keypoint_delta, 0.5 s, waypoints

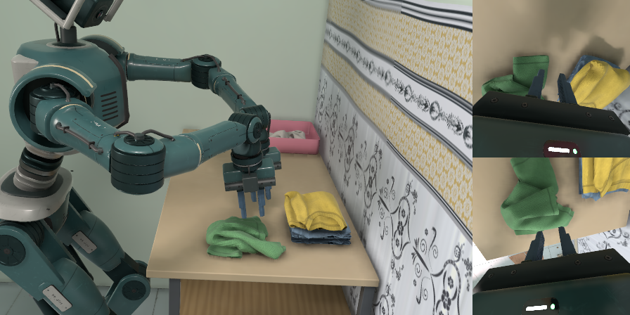R 70 533 1026, 16 98 10, 98 -17 5, 30. L 98 568 1184, 16 99 -1, 97 -16 17, 27. Base. Camera 646, 2 37 93, 100 -6 0

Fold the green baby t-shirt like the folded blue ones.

R499527491455494478447514474 L514511487450512507450492501
